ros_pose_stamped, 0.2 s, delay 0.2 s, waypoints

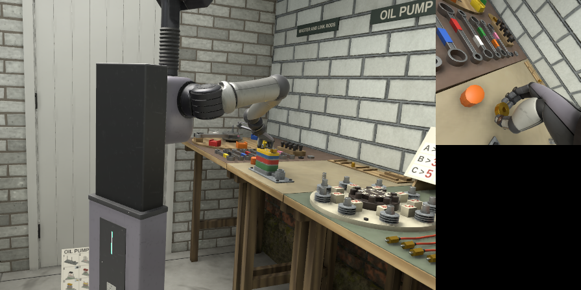R 597 -66 904, 0 0 -100, 94 -34 0, 21, tips 12 23 104, 20 56 105, 5 56 105, -8 34 50. Base. Camera -834 -907 1203, 78 60 -16, 62 -78 6
pose: {position: {x: 0.5973, y: -0.0660, z: 0.9039}, orientation: {x: -0.818, y: -0.576, z: -0.001, w: 0.000}}
gripper: {position: 0.0210}
thumb: {thumb_x: 0.0124, thumb_y: 0.0227, thumb_z: 0.1043}
index: {index_x: 0.0197, index_y: 0.0565, index_z: 0.1049}
middle: {middle_x: 0.0050, middle_y: 0.0562, middle_z: 0.1048}
ring: {ring_x: -0.0081, ring_y: 0.0341, ring_z: 0.0504}
base: {forward: 0.0000, left: 0.0000, turn_left: 0.000}

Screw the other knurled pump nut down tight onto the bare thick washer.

pose: {position: {x: 0.5856, y: -0.0712, z: 0.9492}, orientation: {x: -0.780, y: -0.625, z: -0.001, w: 0.001}}
gripper: {position: 0.0061}
thumb: {thumb_x: 0.0136, thumb_y: 0.0344, thumb_z: 0.1010}
index: {index_x: 0.0188, index_y: 0.0511, index_z: 0.1040}
middle: {middle_x: 0.0054, middle_y: 0.0507, middle_z: 0.1030}
ring: {ring_x: -0.0081, ring_y: 0.0341, ring_z: 0.0493}
base: {forward: 0.0004, left: 0.0001, turn_left: 0.001}
